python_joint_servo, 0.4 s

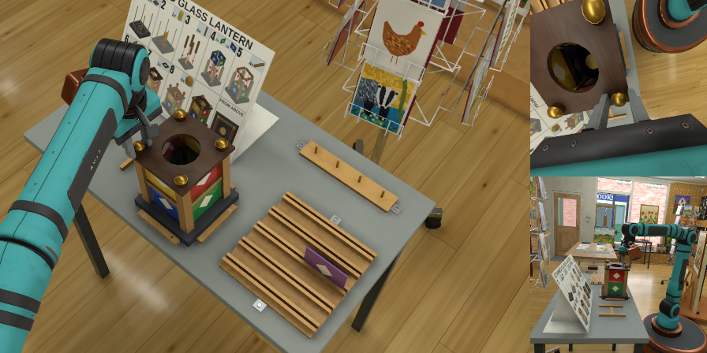R joints -26 -10 101 0 89 -62, 505 218 214, 0 0 -100, -100 4 0, 33. Camera 78 -397 1172, 46 32 -83, 62 -78 4
arm.servo_j([-0.458, -0.172, 1.764, -0.005, 1.545, -1.074])
arm.gripper.move(0.033)

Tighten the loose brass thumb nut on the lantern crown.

arm.servo_j([-0.457, -0.170, 1.762, -0.003, 1.551, -2.050])
